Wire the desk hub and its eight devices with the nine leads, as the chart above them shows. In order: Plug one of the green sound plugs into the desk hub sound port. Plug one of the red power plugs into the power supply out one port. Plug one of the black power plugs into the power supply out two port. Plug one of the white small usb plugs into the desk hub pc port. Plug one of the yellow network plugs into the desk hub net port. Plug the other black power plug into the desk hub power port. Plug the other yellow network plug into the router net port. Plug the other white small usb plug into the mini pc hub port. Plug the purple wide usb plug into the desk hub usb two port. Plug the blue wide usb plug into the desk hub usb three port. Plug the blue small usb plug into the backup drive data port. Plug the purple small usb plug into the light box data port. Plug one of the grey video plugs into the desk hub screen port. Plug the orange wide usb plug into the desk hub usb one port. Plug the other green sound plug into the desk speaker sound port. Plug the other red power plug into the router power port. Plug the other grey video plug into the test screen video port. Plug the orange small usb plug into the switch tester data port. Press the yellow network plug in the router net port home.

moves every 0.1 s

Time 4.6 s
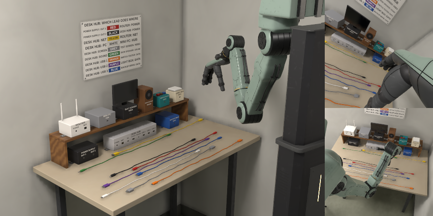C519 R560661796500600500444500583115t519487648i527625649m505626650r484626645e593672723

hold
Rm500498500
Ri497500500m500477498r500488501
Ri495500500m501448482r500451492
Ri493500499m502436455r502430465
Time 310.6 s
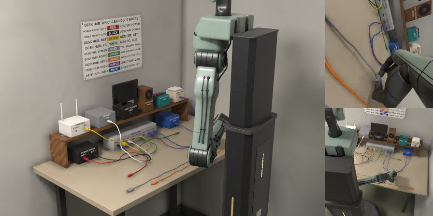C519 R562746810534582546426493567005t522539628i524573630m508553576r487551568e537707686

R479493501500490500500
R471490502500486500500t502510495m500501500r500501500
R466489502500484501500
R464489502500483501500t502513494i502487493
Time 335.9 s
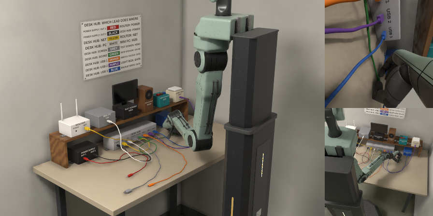C519 R516752860548572551432493573005t521539628i524573630m508552589r486549580e539707730

hold
Rt501504500i500495500
Rt501503500i501495500
Rt501503500i501495500
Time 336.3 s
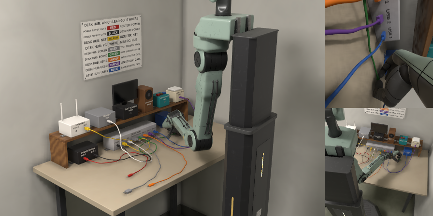C519 R516752861547572551432492573000t522543629i524571631m508552589r486549580e539707730

Rt501499500i501494500
Rt501503498i501495497r500500499
Rt502512493i503487492m500500497r500500497
Rt503520488i504481487m500500496r500500496
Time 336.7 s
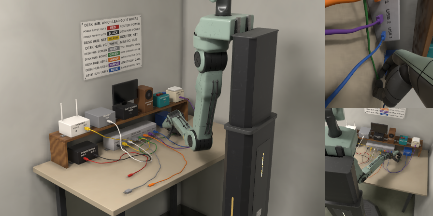C519 R516752861547572551432492573000t522544628i525569630m508552589r486549579e539707730

R502504498t503521487i504480487
R501499498i503479487m500500496r500500497
R501491499t504521487m500500496r500500497
R501485500t504520488i504481488m500500496r500500497
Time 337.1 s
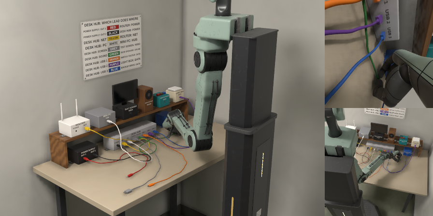C519 R516750860548572551432493573000t522544628i525568630m508552583r486549574e539708730

R501485500t502516491i502484491m500500496r500501497
R500491500t502512494i502488494m500500496r500501497
Rt502510495i501491495m500500496r500501497
Rm500500497r500501497
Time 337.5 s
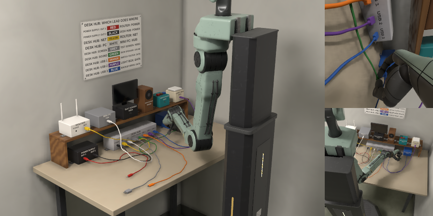C519 R516746860548572551432493573000t522544628i526568631m508552578r486550571e539708730

Rm500501497r500501497
hold
R501496496500496500500m500501499r500501499
R502492492500491500500
